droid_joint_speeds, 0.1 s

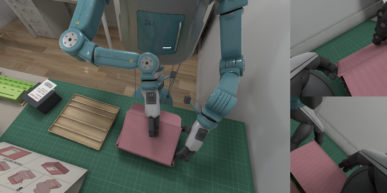R joints 69 14 -85 101 20 -80 83, 496 38 135, 16 11 -98, 98 11 17, 96, tips 16 -17 121, 21 106 124, 4 106 125. L joints 36 23 -28 93 33 -71 30, 553 151 88, -3 -28 -96, -100 8 1, 81, tips 18 3 124, 22 -94 126, 4 -92 125. Torso joints 378. Base. Camera 688 26 630, -51 -7 -86, -16 99 1

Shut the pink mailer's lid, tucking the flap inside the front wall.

[0.01, 0.05, -0.23, -0.04, -0.37, 0.43, -0.23, 0.07, -0.002, 0.010, 0.001, 0.000, 0.000, 0.000, 0.000, 0.000, 0.000, -0.01, 0.01, 0.00, 0.01, 0.00, 0.00, 0.00, 0.31, 0.000, 0.023, 0.000, -0.008, -0.016, -0.006, 0.000, 0.000, 0.000, 0.002, 0.000, 0.000, 0.00]
